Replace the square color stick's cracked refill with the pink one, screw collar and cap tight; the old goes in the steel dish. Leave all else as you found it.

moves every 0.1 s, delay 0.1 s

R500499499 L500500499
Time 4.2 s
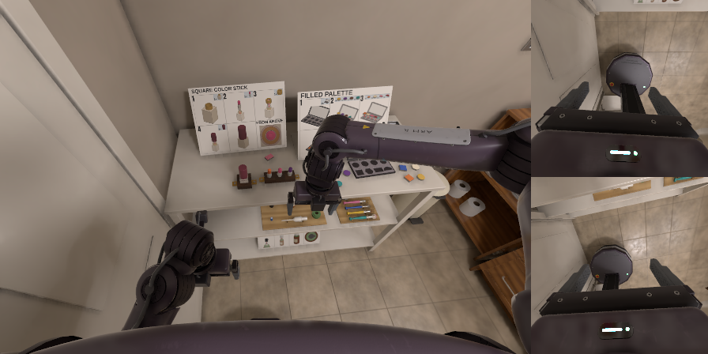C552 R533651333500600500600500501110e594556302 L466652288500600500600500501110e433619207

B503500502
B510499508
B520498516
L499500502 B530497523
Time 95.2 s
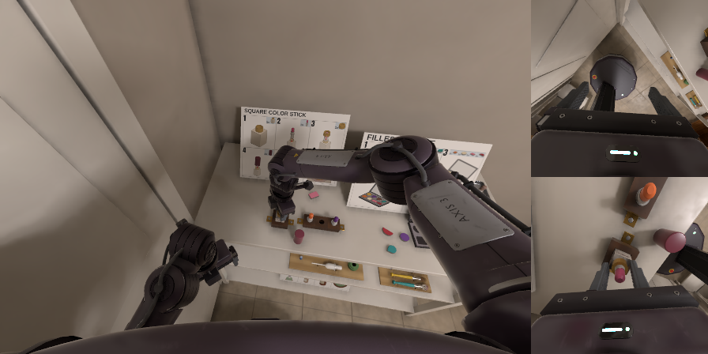C553 R514686350500600500536500407037e557572309 L466657289500600500584500554110e429619209

R501499498500500500462
R501499498
hold
hold
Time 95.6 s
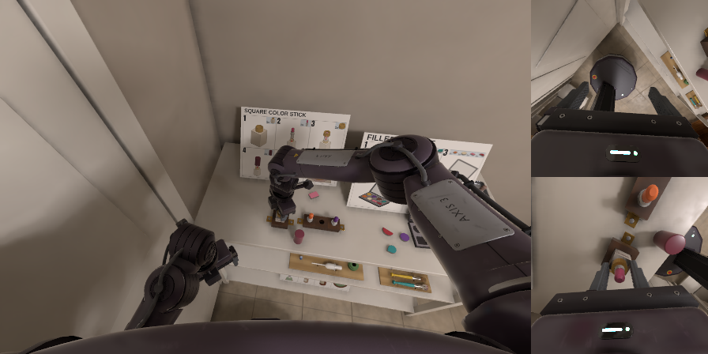C553 R514686350500600500537500407035e557572309 L466657289500600500584500554110e429619208

hold
hold
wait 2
R500500499500522501500
R500500499500543501500
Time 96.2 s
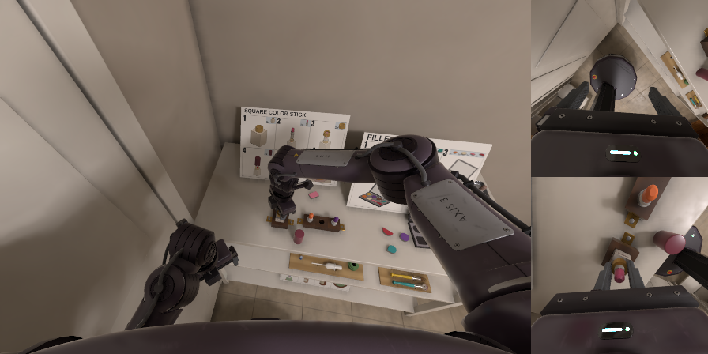C553 R514686350500600500524500403027e558573309 L466657289500600500584500554110e429619209

R500500499500549500500
R500500499500549500500
R500500499500549500500
R500500499500550501500
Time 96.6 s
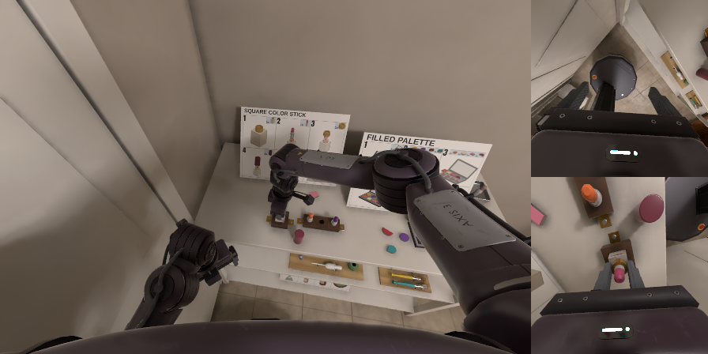C552 R514686350501600500451500413027e559578307 L466657289500600500584500554110e429619209

R500500498500550501500
R500500498500549500500
R500500498500549500500
R500499498500549500500
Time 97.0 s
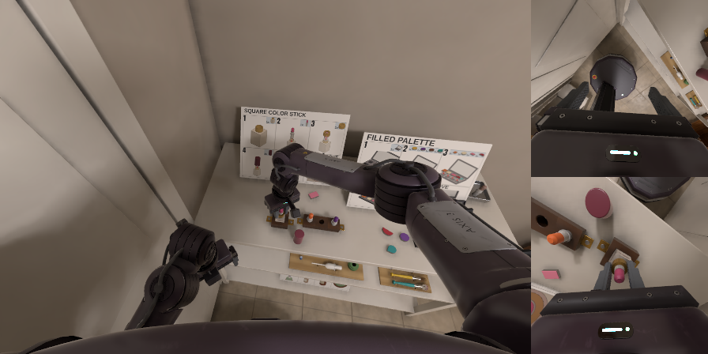C553 R514686350500600500407500462027e561582305 L466657289500600500584500554110e429619208

R499499498500550500500
R499500499500550501500
R499500499500549501500
R499500499500549501500
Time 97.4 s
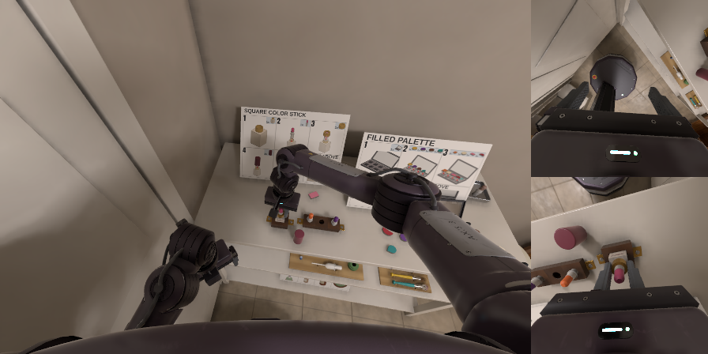C553 R514687350500600500407500537027e562587303 L466657289500600500584500554110e429619208

R499499499500550500500
R499499499500549500500
R499500499500549500500
R499500499500550501500
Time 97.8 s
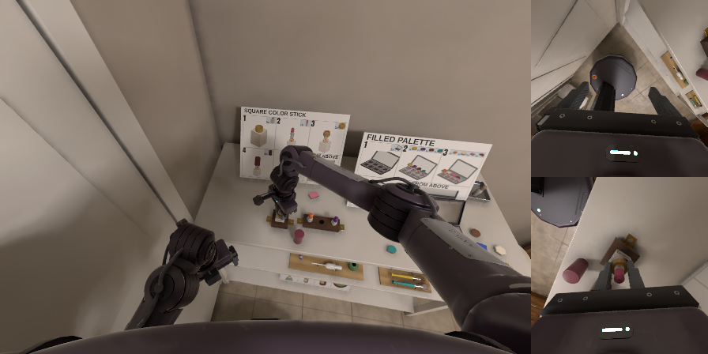C553 R514687350501600500459501591027e562591300 L466657289500600500584500554110e429619209

R499500499501549501500
R499500499501548500500
R499499499500542500500
R499499499500534501500
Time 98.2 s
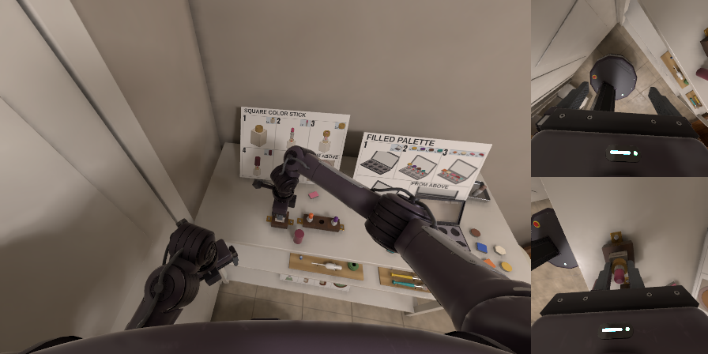C552 R514687350501600500531500595027e561596297 L466657289500600500584500554110e429619209

R498499499500527501500
R499499499500522500500
R500499499500518500500
R500499498500515501500
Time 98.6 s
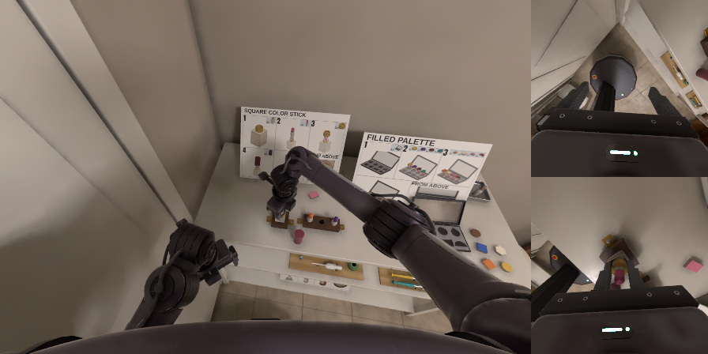C553 R514687350500600500565500576028e561598295 L466657289500600500584500554110e429619208

R500499498500509500500
hold
hold
R500499498500501500512
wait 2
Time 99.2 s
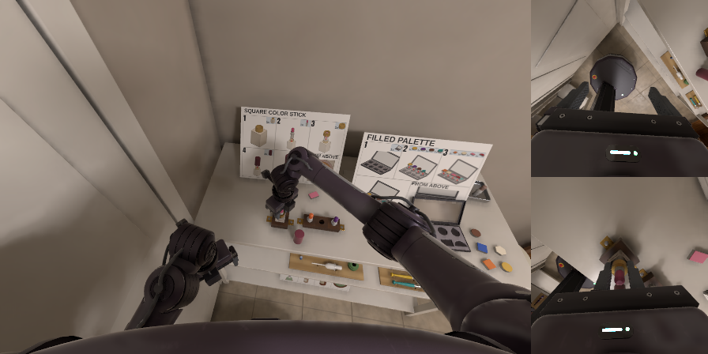C553 R514687350500600500572500569027e561599294 L466657289500600500584500554110e429619208

hold
hold
hold
R500499499500499500500
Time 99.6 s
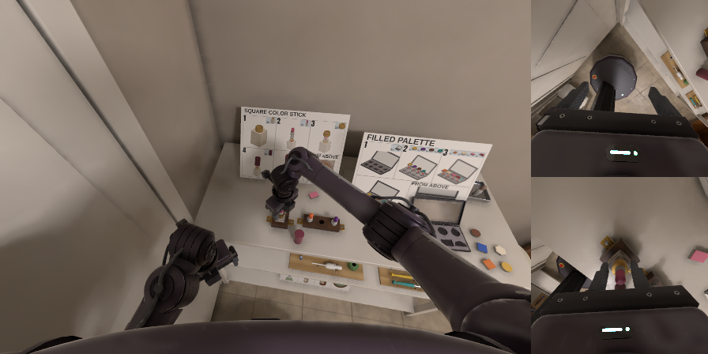C552 R514687350500600500573500569039e561599294 L466657289500600500584500554110e429619209

R500497499500494500500
R501495499500488500500
R501491499500481500500
R501488499500474500500
